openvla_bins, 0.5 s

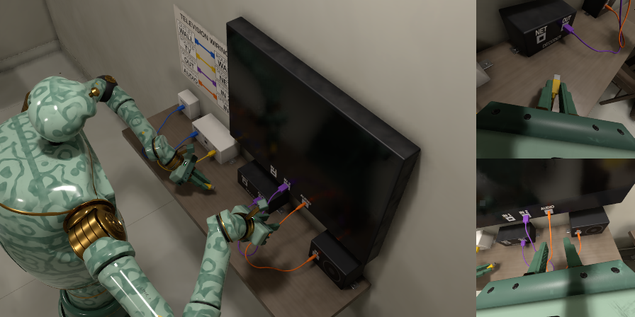R 88 175 1335, 59 3 81, 66 56 -50, 31. L -113 89 1671, 73 59 34, -29 72 -63, 14. Base. Camera 2169, -1 -66 -75

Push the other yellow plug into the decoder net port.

128 128 128 128 128 128 71 157 133 120 128 82 74 0 128 128 128
